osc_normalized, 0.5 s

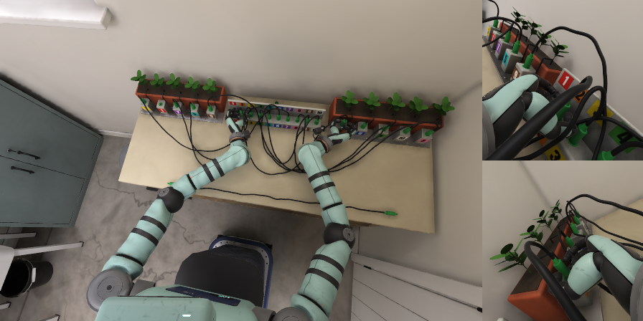R 750 -364 79, 97 -12 -21, -13 -99 -5, 12, tips 14 22 90, 14 58 91, 5 37 62. L 749 27 67, 90 -36 -24, -37 -93 1, 13, tips 14 -21 91, 14 -56 91, 5 -37 63. Base. Camera 311 -139 940, 25 15 -96, 18 -98 -10

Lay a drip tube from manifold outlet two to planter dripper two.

[0.002, 0.000, 0.083, 0.000, 0.000, 0.000, 0.73, 0.000, 0.000, 0.000, 0.003, -0.010, 0.006, 0.000, 0.000, 0.000, -0.003, -0.001, 0.063, 0.000, 0.000, 0.000, 0.73, -0.001, -0.006, -0.002, 0.000, 0.000, 0.000, 0.000, 0.000, 0.000, 0.000, 0.000, 0.000]
